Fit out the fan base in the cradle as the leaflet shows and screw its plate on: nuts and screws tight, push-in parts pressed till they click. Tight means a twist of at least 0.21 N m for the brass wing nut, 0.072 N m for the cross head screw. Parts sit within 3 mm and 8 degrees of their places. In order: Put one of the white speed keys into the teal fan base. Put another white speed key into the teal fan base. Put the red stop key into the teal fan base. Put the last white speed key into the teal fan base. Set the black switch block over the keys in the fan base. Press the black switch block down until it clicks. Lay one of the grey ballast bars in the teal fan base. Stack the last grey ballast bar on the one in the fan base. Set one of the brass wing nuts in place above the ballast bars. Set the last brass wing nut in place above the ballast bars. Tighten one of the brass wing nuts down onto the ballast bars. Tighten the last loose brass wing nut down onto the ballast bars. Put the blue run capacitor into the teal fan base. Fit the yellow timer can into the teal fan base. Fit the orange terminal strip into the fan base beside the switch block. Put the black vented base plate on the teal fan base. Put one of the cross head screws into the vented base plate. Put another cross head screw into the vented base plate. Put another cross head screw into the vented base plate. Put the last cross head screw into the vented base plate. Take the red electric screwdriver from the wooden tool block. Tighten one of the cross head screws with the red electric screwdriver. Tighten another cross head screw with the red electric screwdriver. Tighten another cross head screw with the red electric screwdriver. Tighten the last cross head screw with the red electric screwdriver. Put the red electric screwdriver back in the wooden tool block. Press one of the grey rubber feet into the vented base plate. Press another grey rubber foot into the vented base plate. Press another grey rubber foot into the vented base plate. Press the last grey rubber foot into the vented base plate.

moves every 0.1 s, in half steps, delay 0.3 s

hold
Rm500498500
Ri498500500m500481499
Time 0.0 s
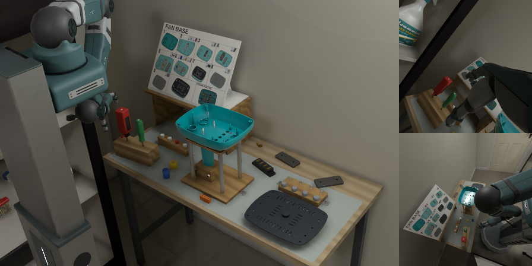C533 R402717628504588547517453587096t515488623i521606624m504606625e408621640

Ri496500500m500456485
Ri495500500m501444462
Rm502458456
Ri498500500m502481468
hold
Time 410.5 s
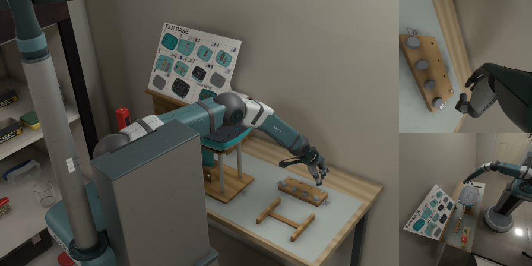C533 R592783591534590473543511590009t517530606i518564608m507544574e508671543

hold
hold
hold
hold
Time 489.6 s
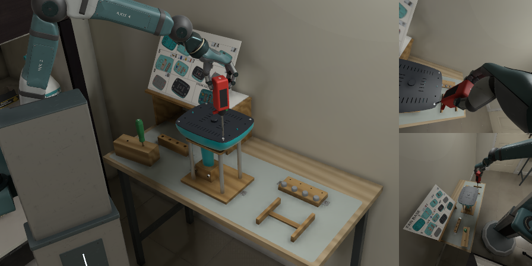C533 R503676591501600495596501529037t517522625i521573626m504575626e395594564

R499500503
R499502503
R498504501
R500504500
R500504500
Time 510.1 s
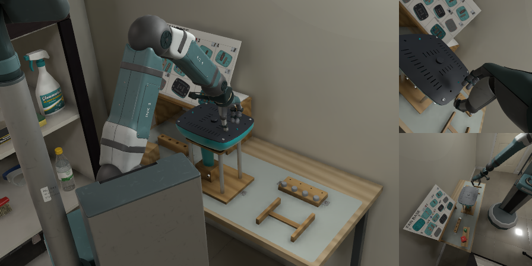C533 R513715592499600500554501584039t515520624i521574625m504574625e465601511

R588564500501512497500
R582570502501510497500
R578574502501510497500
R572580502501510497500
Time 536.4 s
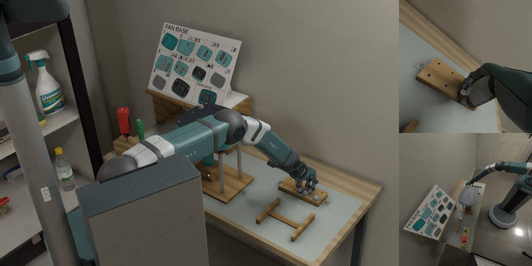C533 R575790590500600500577500564017t515530625i521563625m504562626e507676528

Rt501510498i499498499m500496499
Rt501509498i499496499
Rm500496499
Rt500509498
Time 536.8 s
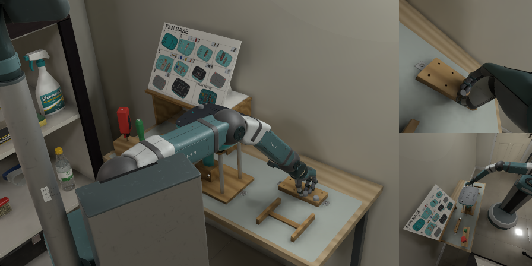C533 R575790590500600500577500564016t515531624i521562625m504562625e507676528

R500494500i500495498
R499486498
R500478500m500495498
R500472500
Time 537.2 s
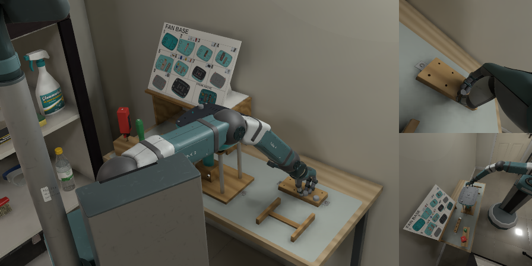C533 R575790590500600500577500564015t516532624i521562625m504561626e507676528

R496462501t500510497
R492448501
R486426503498498501500
R480408504
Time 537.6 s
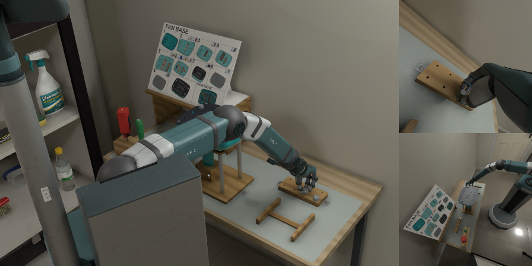C533 R575786590500600500577500564015t516532625i521562625m504561626e507672528

R476398505499498503500
R471398507499496503500t499511497i500494499
R465398509498494501500m501494498
R459400512498494501500i499493498
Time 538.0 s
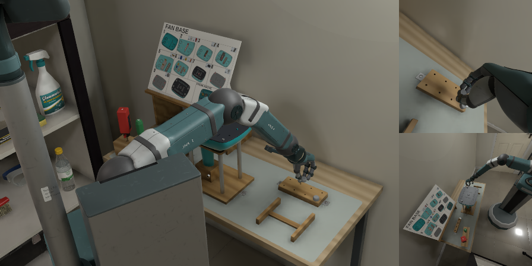C533 R572771591500600500576500565015t516532624i521562625m504561626e505657528

R453402512498494501500
R446406515500492500500
R438412518500490500500
R431420523499490503500
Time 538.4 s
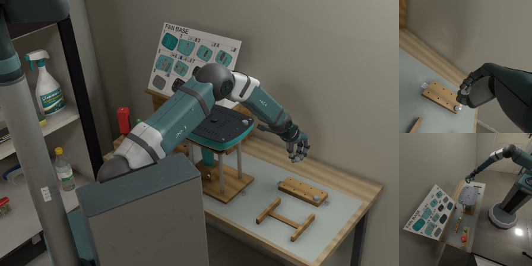C533 R565749592500600500574500568014t515532624i521561625m504561626e498638526

R425426527499488503500
R419434529500486500500
R412442534500484500500
R409448538500484500500
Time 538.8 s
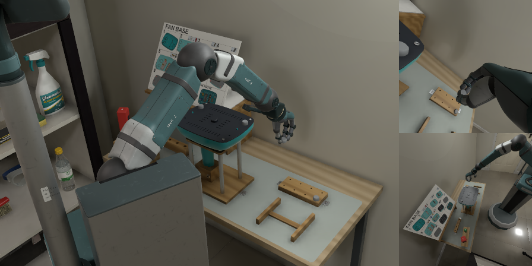C533 R553730595500600500569500572014t515532625i521561625m504561626e488623523

R406456541499484503500
R403464542499482503500
R400472541500482500500
R401476543500480500500
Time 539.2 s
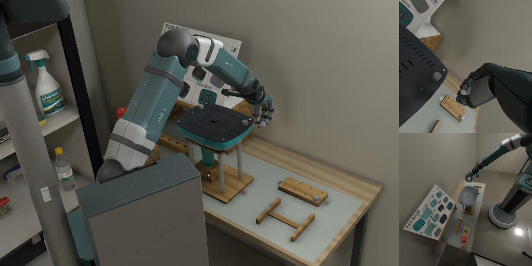C533 R535718602500600500561500579014t515532625i521561625m504561626e478613521

R399482544500480500500
R398490546501480502500
R398498546501482502500
R398502546501480502500
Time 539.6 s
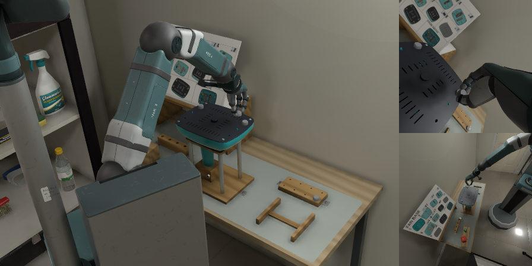C533 R515711610500600500549500587014t515532625i521561625m504561626e468608521

R397510545500480500500
R399518544500480500500
R403530542500482500500
R412538539501484502500
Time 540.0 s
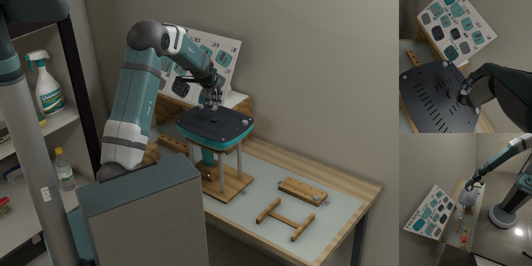C533 R494710620500600500536500593014t515532625i521561625m504561626e461608524

R436546527501490502500
R460544518501494502500
R480526508500496500500
R493510503
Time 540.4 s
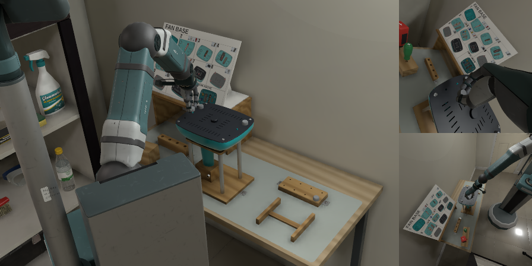C533 R475716628500600500523500597014t515532625i521561625m504561626e455612530

hold
hold
hold
hold
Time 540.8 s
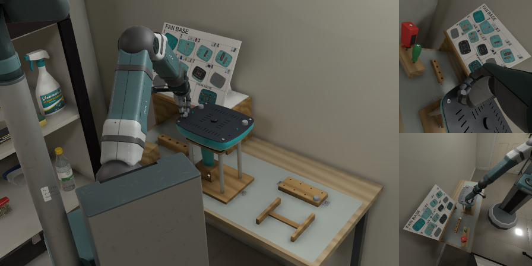C533 R470722631500600499520501598014t515532625i521561625m504561626e454615534

Rt499512496i500495498m500494497
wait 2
R500498500500494496500
R499500498501488491500
R499502498
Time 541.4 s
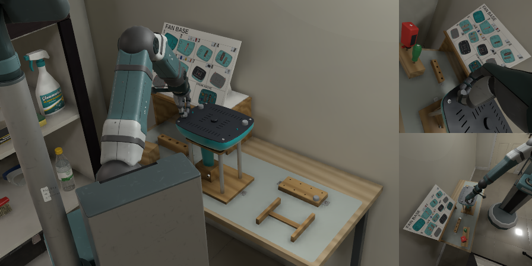C533 R469722631500600500520500598014t515532624i521561625m504561625e454615534

R500504500499496498500
R501506502
R500508500500500500500
hold
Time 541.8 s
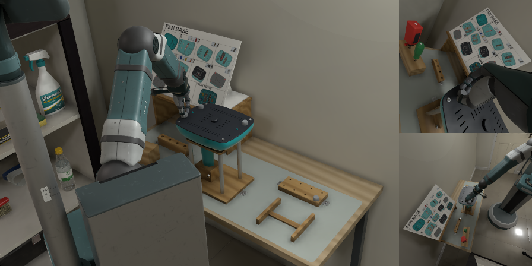C533 R470722630504600500515499599014t514532624i521561625m504561625e453615534

R500502500
hold
hold
R500506500
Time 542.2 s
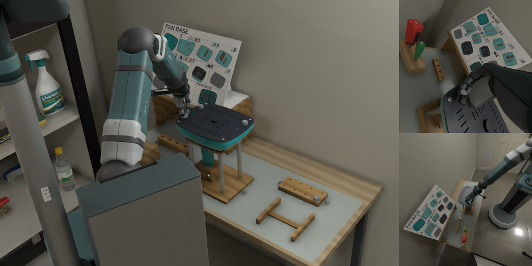C533 R470723631504600500515500599014t514532624i521561625m504561625e454615534

R500510500
R500510500
R500510500
R500512500
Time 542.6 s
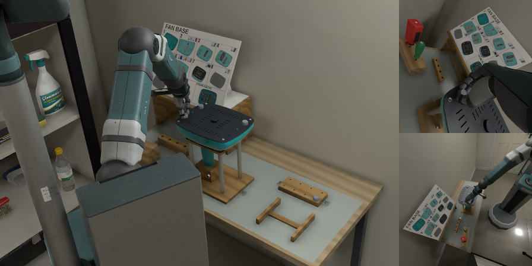C533 R470724631504600500515500599014t514532624i521561625m504561625e454616535

R500514500
hold
hold
R502516499
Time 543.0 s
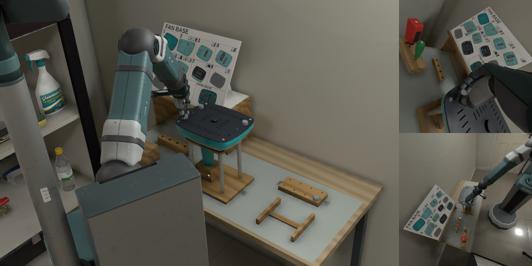C533 R470725631504600500515499599014t514532624i521561624m504561625e454616535

R502518499
hold
R500520500
Rt502512497i500494499m500495499
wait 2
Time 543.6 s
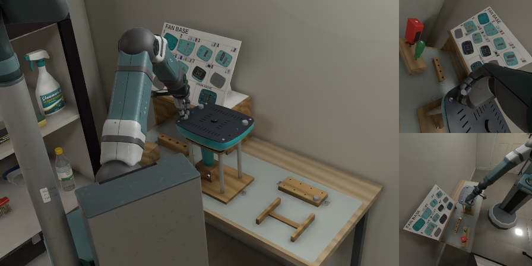C533 R469725631504600500515500599014t514532624i521561624m504561625e454616535

hold
R502510499t501509498i499496499m500496499
R500502500500500500500t500503499i500499499m500499499
R500500500t500499500i500501500m500501500
R502498499t500497500i500503500m500503500
R502494499t500495500i500505500m500505500
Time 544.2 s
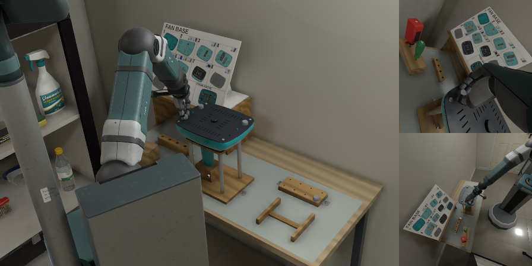C533 R470725631504600500515500599014t514532624i521561625m504561626e454616535

R500486500t500492500i500508500m500509499
R500474500t500495500i500506500m501506499
R500466500t501497500
R500476500
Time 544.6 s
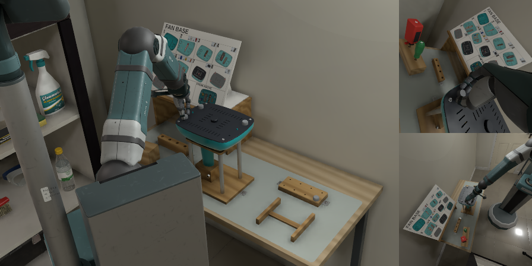C533 R470724631504600500515499599022t514528624i521565625m503565626e454616535

hold
R500500500
hold
R504496499t500496500i500504500m500504500
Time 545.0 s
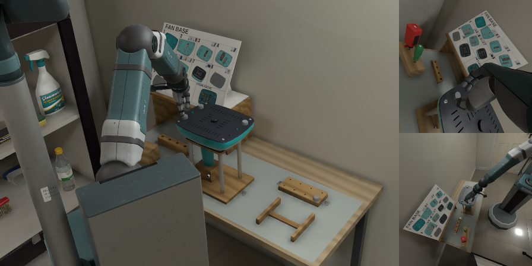C533 R470718631504600500515499599031t515524624i521570625m504570625e453613532

R528482489500506500500
R557466480500512500500t500496500
R581462471500516500500
R595470463498520501500
